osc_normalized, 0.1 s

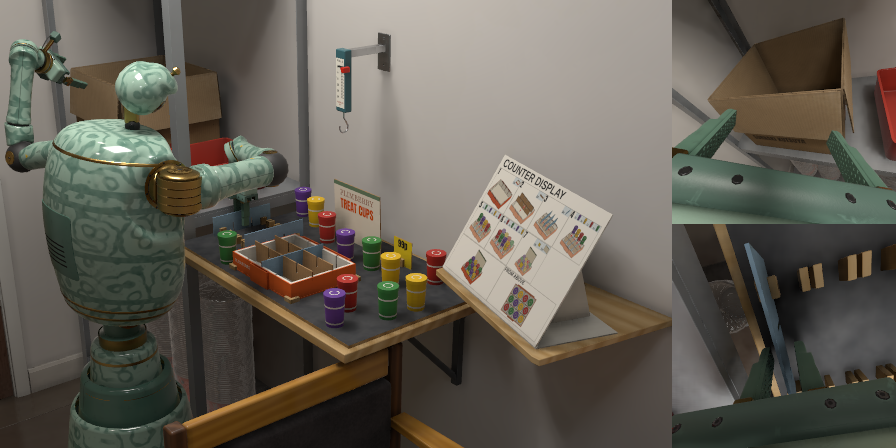R 449 114 36, 0 0 -100, 1 -100 0, 26. L 185 631 423, 82 41 -41, 16 -83 -53, 110. Base. Camera -896 -2140 1033, 56 75 -36, 80 -60 -1

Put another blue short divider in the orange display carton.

[0.000, 0.000, 0.000, 0.000, 0.000, 0.000, 0.99, 0.000, 0.000, 0.000, 0.000, 0.000, 0.000, -1.00, 0.000, 0.000, 0.000]
